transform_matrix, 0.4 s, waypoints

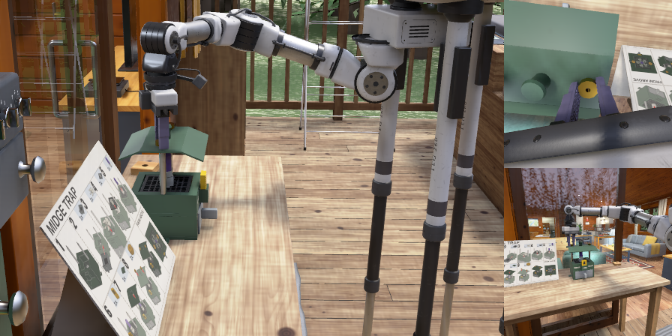R 813 162 1033, 1 0 -100, -7 100 0, 25. Base. Camera 1023 1637 1504, -25 -91 -34, -96 27 1
matrix: -0.998 -0.067 0.005 0.813 -0.067 0.998 -0.005 0.162 -0.005 -0.005 -1.000 1.033; gripper: 0.025
base: 0.000 0.000 0.000

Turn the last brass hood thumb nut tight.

matrix: -0.998 -0.060 0.005 0.813 -0.060 0.998 -0.005 0.162 -0.005 -0.005 -1.000 1.032; gripper: 0.050
